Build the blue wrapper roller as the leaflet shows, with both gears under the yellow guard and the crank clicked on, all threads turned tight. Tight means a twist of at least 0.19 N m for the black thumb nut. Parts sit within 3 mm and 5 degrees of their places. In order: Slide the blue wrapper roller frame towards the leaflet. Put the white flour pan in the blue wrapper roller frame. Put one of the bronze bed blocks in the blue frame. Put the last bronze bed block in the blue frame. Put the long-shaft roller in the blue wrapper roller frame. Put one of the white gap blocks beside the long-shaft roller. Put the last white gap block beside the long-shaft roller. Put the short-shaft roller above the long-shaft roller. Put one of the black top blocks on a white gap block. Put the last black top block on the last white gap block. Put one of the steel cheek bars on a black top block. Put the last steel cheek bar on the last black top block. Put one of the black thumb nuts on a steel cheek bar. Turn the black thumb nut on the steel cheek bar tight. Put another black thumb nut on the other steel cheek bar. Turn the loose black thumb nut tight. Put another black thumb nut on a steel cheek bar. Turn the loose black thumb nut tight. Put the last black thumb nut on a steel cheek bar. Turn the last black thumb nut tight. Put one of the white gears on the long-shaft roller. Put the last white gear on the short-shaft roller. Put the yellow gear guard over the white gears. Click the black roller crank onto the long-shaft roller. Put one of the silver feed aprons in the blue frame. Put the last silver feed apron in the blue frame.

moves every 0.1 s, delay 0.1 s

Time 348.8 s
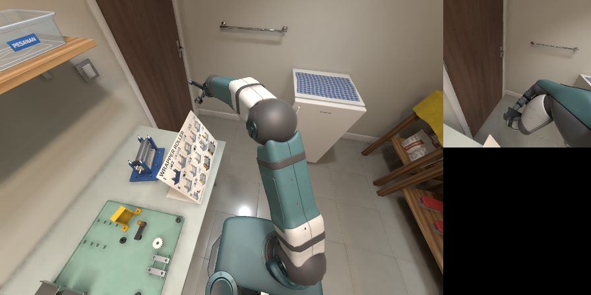C554 R465625416446583513524501597007t515533624i515565625m507544563e523559302

B511500501
hold
hold
hold
hold
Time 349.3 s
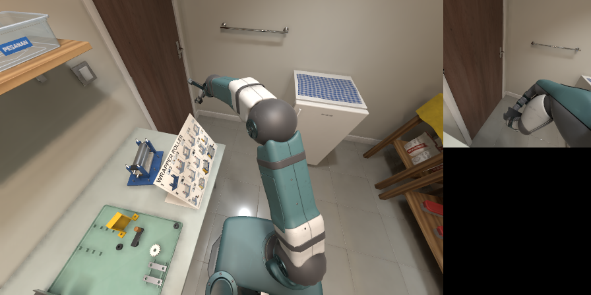C554 R465625417446583513524500597007t515533624i515565625m507544563e523559302

R491497497500499500500
R480495492500497500500
R467503486500494500500
R458514482500493500500
R453520481500492500500
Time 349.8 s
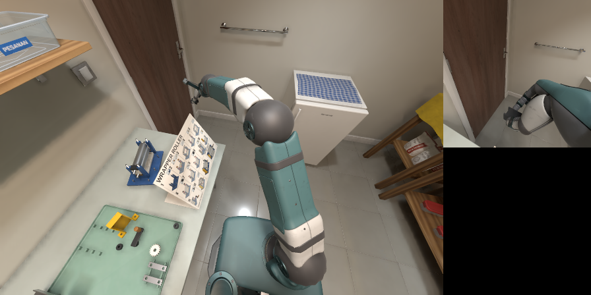C554 R458624414445583511520500598007t515533624i515565625m507544563e520560302

R451521480500492500500
R451520480500492500500
R451521480500492500500
R451521480500492500500
R451521479500493500500
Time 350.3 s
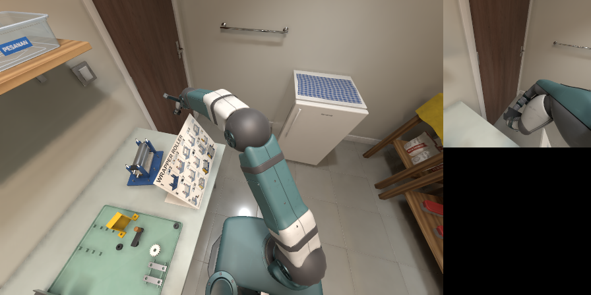C554 R433635403445583503506501600007t515533624i515565625m507544563e510566302

R451520480500493501500
R452520480500493501500
R452520480500493500500
R452520480500493500500
R452520480501493500500
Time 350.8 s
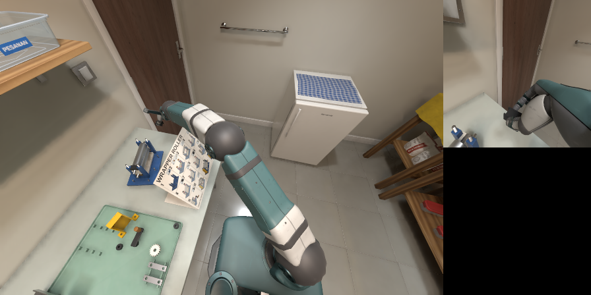C554 R408646393445583495493501600007t515533624i515565625m507544563e498577303

R452521480501493501500
R454522481500494501500
R460524483500495501500
R475527489
R489526495500498500500
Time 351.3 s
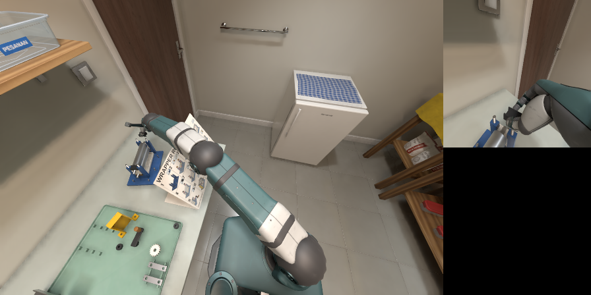C554 R385658383446583489481501598007t515533624i515565625m507544563e486596303

R498517499
hold
R500500499500500501500
hold
hold
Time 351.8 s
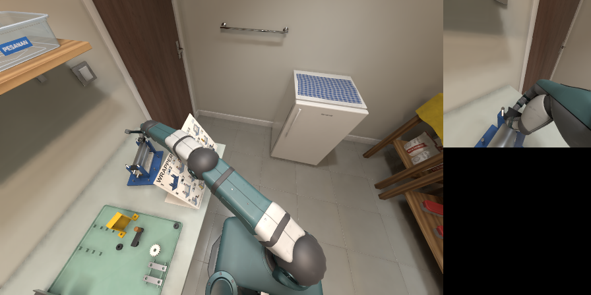C554 R382665381446583488480501598007t515533624i515565625m507544563e484602303

hold
hold
R500503500501500501500
R499506500
R499506500
R500504500
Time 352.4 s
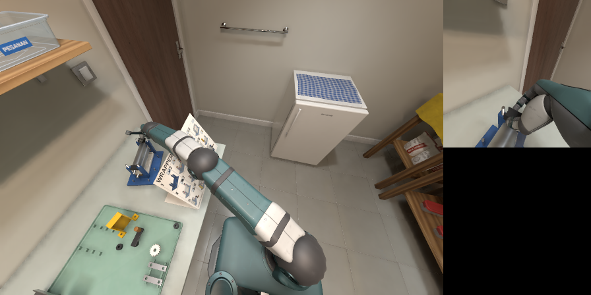C554 R382667381445583489480500598007t515533624i515565625m507544563e483603303

R500502500
R500503500
hold
hold
hold
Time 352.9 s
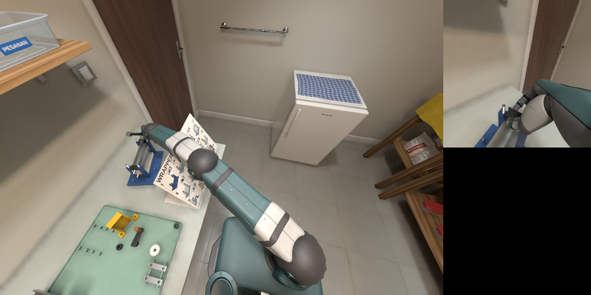C554 R381668381445583489480500598007t515533624i515565625m507544563e483604303

hold
hold
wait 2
Rt500503499i501495499
Rt500499500i500499500
Rt500498500i500502500
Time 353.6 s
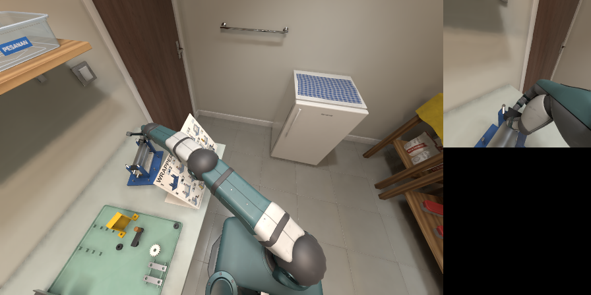C554 R381668381445583489480500598007t515532624i515565625m507544563e483604303

Rt500496500i500505500
Rt500496500i500505500
Rt500495500i500503500m500500502
Ri499500500m500499506
Ri500499500m500498507
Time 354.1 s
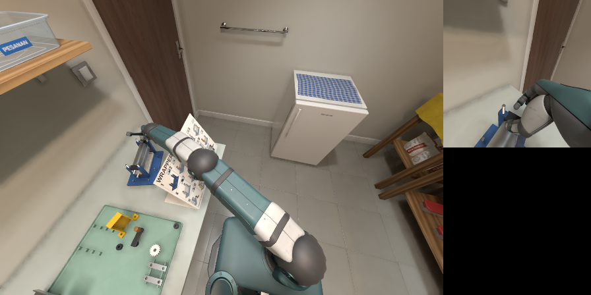C554 R381668381445583489480500598015t515526624i515570625m507544564e483604303

Rm500499507
Rm500500502
Rm500500502
Rm499500502
hold
R502494500t501499500
R503483498m500501502
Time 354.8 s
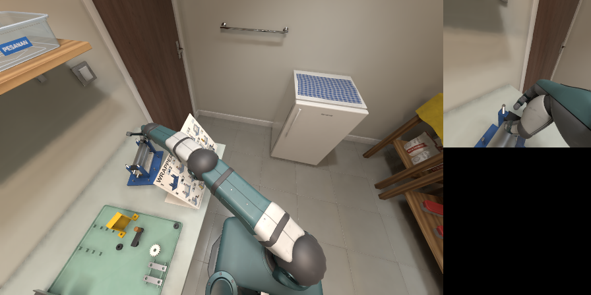C554 R381668381445583489480500598015t515525624i515569626m506543572e483604303

R509474493t500499500
R518472485
R523474482
R521478483
R514486489
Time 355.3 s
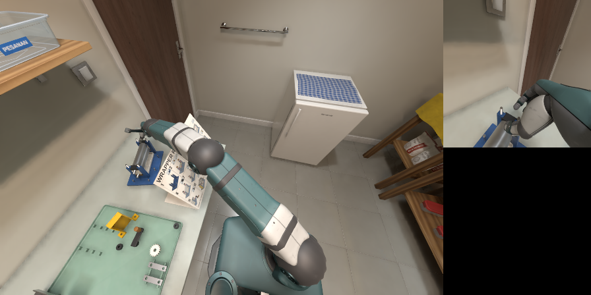C554 R388657377445583489480499598017t515524624i515569626m506543574e488586299

R506494495
hold
hold
hold
B498500500
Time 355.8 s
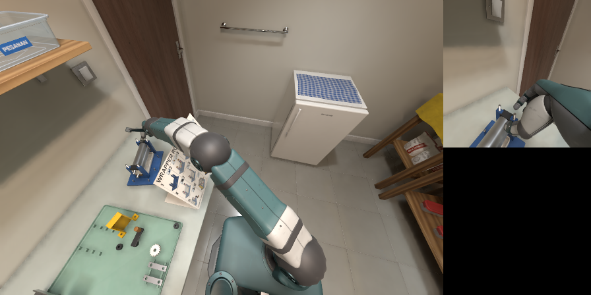C554 R391653374445583489480500598017t515524624i515569626m506543574e490579297

B493500500
B484500499
B474500498
R500499498 B466500497
B458500496
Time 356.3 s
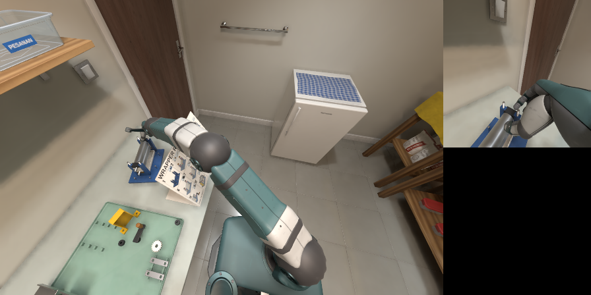C554 R391653373445583489480500598017t515524624i515569626m506543574e490579297

B451500495
B444500494
B439501494
B434501493
B431501494
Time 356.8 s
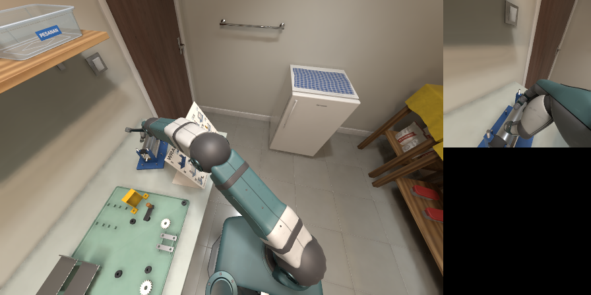C554 R391653373445583489480500598017t515524624i515569626m506543574e490579297

B428500495
B427500495
B427500493
B428501492
B429501493
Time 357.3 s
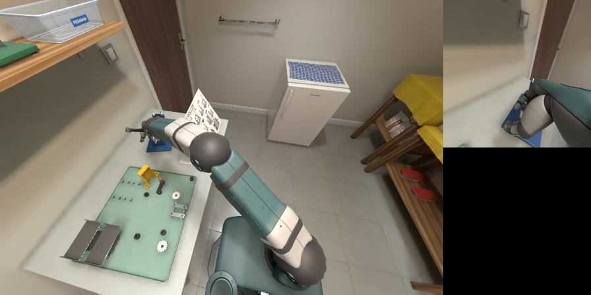C554 R391653374445583489480500598017t515524624i515569626m506543574e490579297

B432500495
B436500496
B442500495
B447500494
B454500495
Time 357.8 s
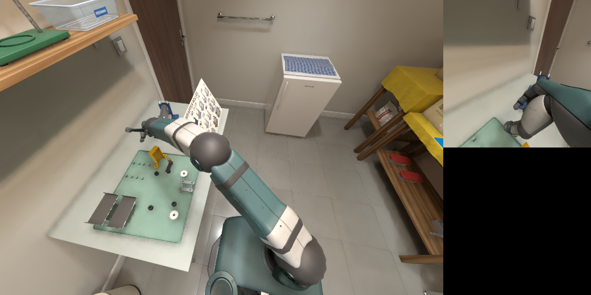C554 R391653374445583489480500598017t515524624i515569626m506543574e490579297

B462500496
B470500497
B479500498
B488500499
hold
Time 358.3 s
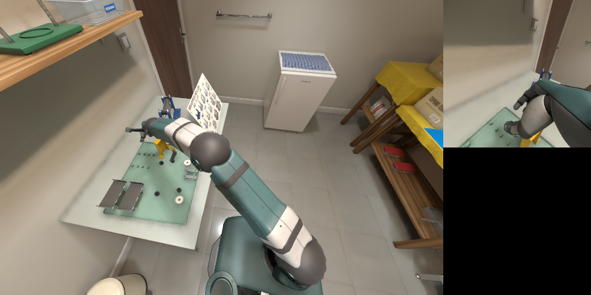C554 R391653374445583489480500598017t515524624i515569626m506543574e490579297

hold
hold
hold
R514509495500501500500
R529519490500502500500
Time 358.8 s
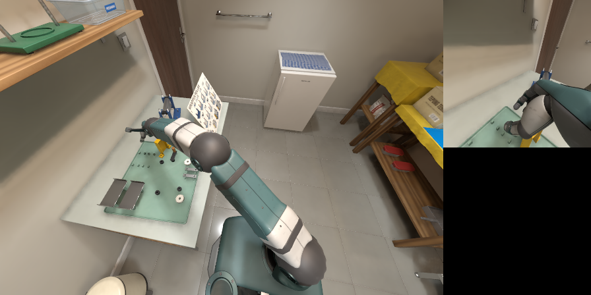C554 R391653374445583489480500598017t515524624i515569626m506543574e490579297

R540525486500503500500
R543528484500503500500
R545531483500503500500
R546531483500503500500
R546530483499503500500
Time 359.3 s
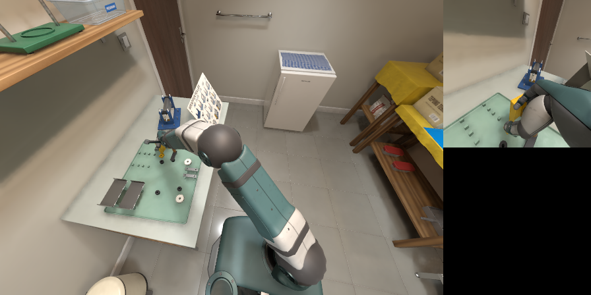C554 R411666367444582492484499599017t515524624i515569626m506543574e497570295

R545530483499504499500
R545531484499504499500
R545531484500504500500
R546530484500504500500
R545530484500504500500
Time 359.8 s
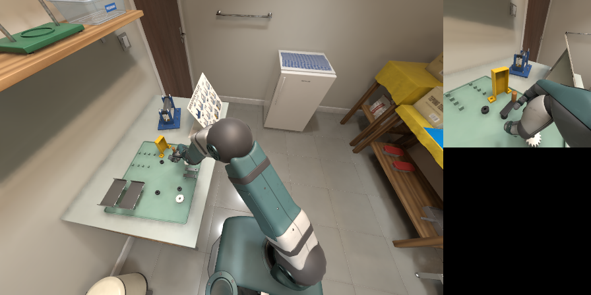C554 R434682358444582495491500600017t515524624i515569626m506543574e502567297

R539527486500504500500
R531522488499504500500
R518512493
R507504498
hold
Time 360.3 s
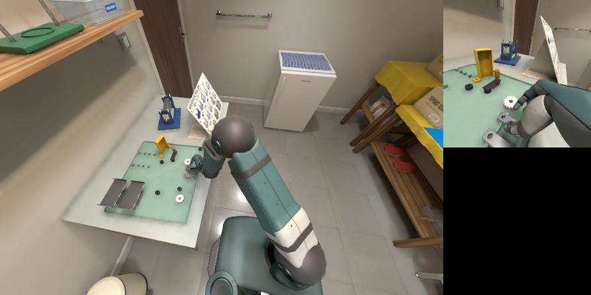C554 R452694352443582499498500600017t515524624i515569626m506543574e503569301

hold
hold
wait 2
R501505498500501502500
R501511496500502504500
R501514497500502503500
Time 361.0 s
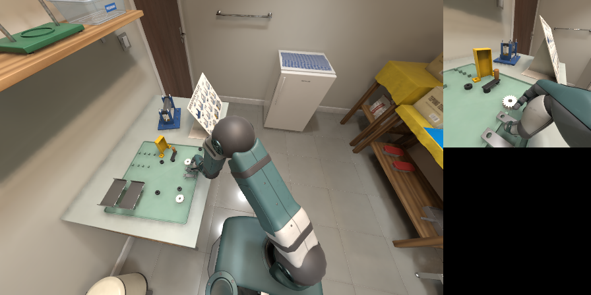C554 R452694352443582499499500600017t515524624i515569626m506543574e503570302

R501513499
R501508500
hold
hold
R500500499t500505500i500495500
hold
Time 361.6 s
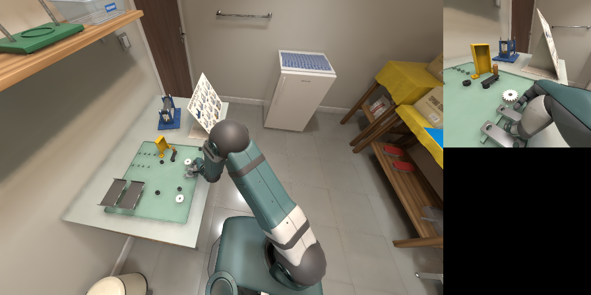C554 R452699351440580500500500600017t515524624i515569626m506543574e501574304

Rt500505500i500494500
Rt500505500i500494500
Rt500504500i500494500
Rt500504500i501494500
Rt500502499i500496499
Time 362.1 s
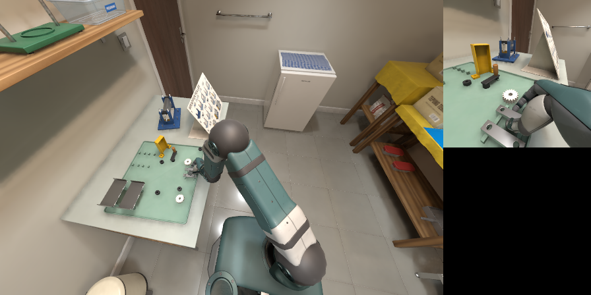C554 R452700351440580500500500600007t515531625i515562626m506543574e501574304

Rt500506498i501493497m500500498
Rt501510497i502490496m500500497
Rt501511497i502490497
Rt501511497m500500497
Rm500500497
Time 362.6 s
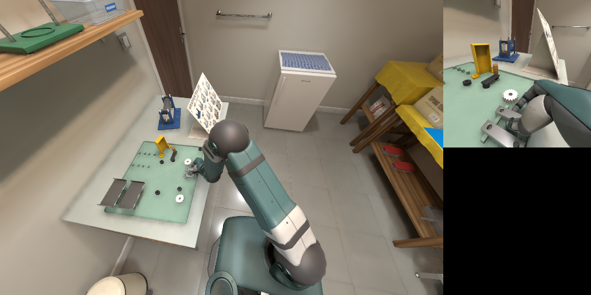C554 R452700351440580500500500600005t515531624i516560625m506544572e501574304

Rm500500497
Rm500500497
hold
R500497500t502510497m500500497
R500484500
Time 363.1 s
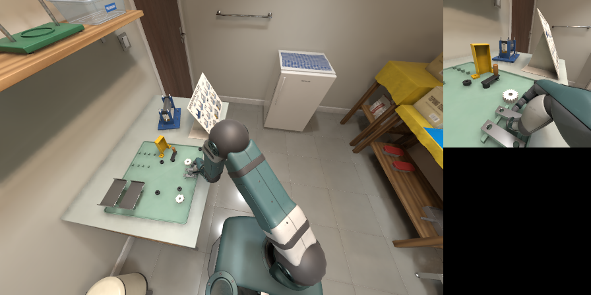C554 R452700351440580500500500600005t515532624i516560626m506544568e501574304

R498469500m500500497
R490459504500499500500
R480457509500498500500i501489496m500501497
R467464516500497500500
R458472521500496500500
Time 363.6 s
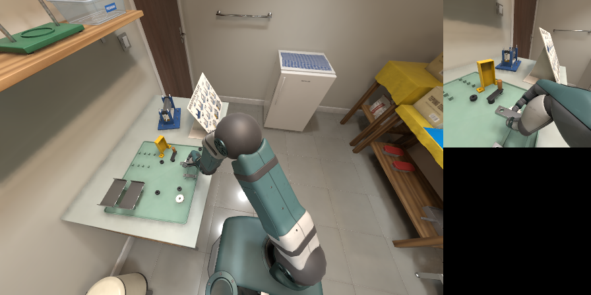C554 R447682354440580499498500600005t515532624i516560626m506545563e505564297

R454477522500496500500
R454478522500496500500
R454478522501496500500
R454477522501496500500
R455477523500497500500
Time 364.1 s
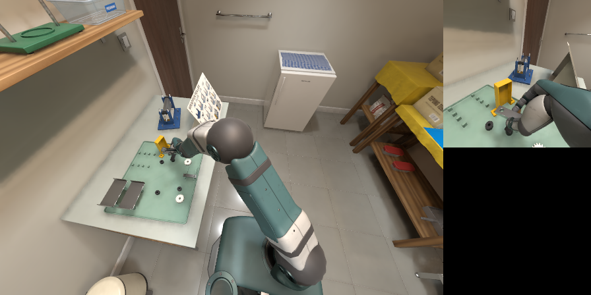C554 R423671365441581495491500600006t515532624i516560625m506545563e501566295

R455478522500497500500
R454478522501497501500
R455478522501498501500
R462481519500498501500
R470485515
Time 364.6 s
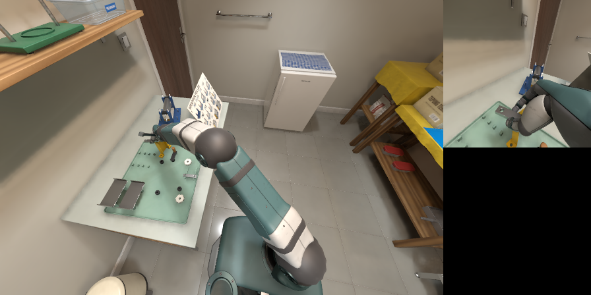C554 R399659376442581492486500599006t515532624i516560625m506545563e494576298

R483491509
R494496504
hold
R501499500501500500500
R501500500
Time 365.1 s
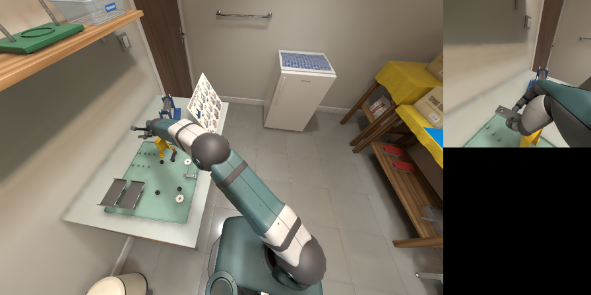C554 R393656379441580491485500599006t515532624i516560625m506545563e490582300

hold
hold
hold
R500485500500500500500
R500473499
R500476499
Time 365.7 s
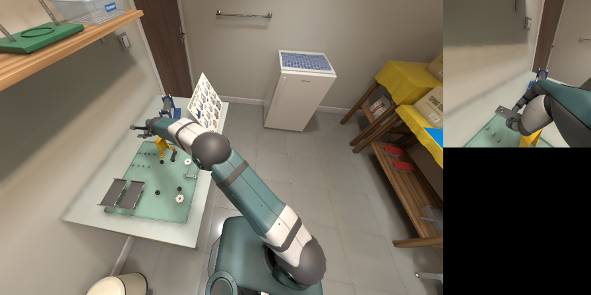C554 R393653379441580492485499599006t515532624i516560625m506545563e491581299

hold
hold
hold
hold
hold
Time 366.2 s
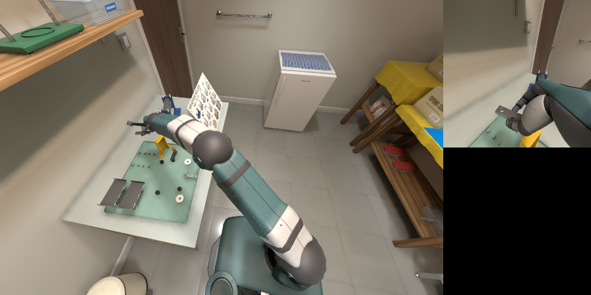C554 R393649379441581491485500599006t515532624i516560625m506545563e491579298

hold
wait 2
B504500500
B512500500
B523500501
B532500503
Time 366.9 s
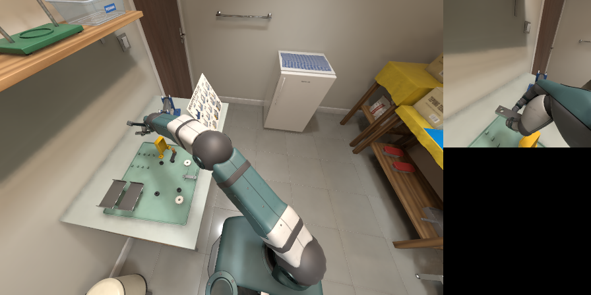C554 R393649379441581492485499599006t515532624i516560625m506545563e491579298

B540500504
B547500504
B554500504
B561500505
B566500505
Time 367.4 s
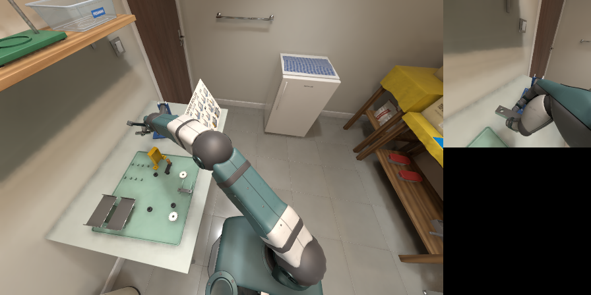C554 R393649379441581491485499599006t515532624i516560625m506545563e491579296

B569501505
B571501506
B573501505
B573500503
B571500504
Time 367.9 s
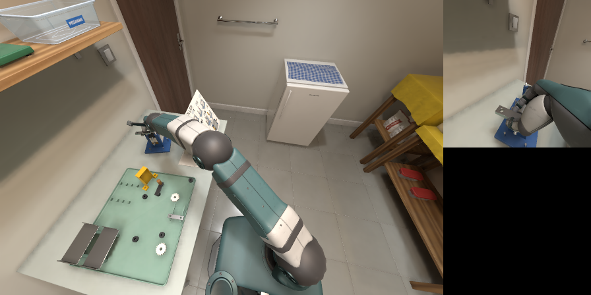C554 R393649379441581491485500599006t515532624i516560625m506545563e491579295

B569500505
B565500505
B560500504
B554500505
B547500504
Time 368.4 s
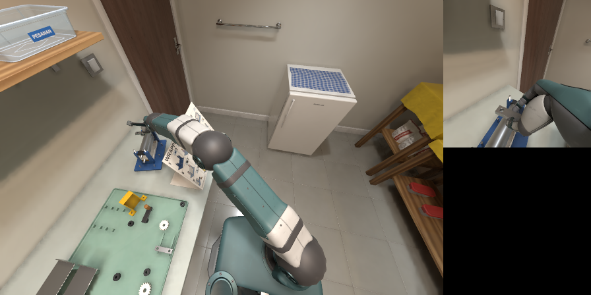C554 R393649379441581491485500599006t515532624i516560625m506545563e491579295

B539500503
B531500502
B522500502
B512500501
B504500503
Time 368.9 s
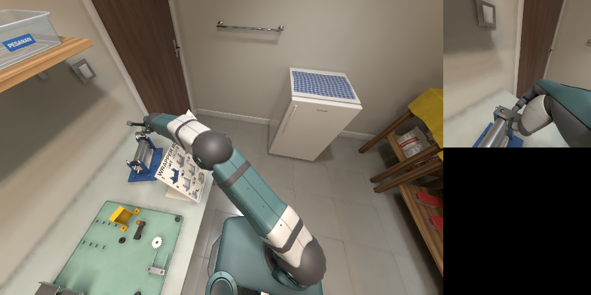C554 R393649379441581491485500599006t515532624i516560625m506545563e491579297

B500500513
B499500530
R499499499 B500500547
R499499498 B500500559
B500500567
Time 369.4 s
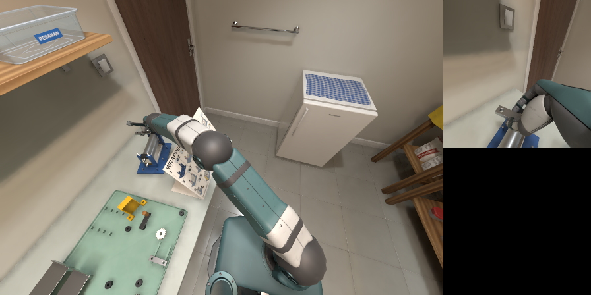C554 R392649379441580491485500599006t515532624i516560625m506545563e493579299

R500500499 B500500571
B500500570
B500500562
B500500551
R501499501 B500500537
